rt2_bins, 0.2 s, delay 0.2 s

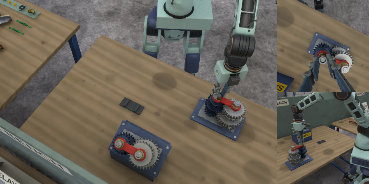R 519 156 192, 0 1 -100, -23 97 1, 23. Base. Camera 1111 -132 1131, -52 -3 -85, -6 100 0

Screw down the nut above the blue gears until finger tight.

0 128 128 128 128 128 128 182 128 128 128
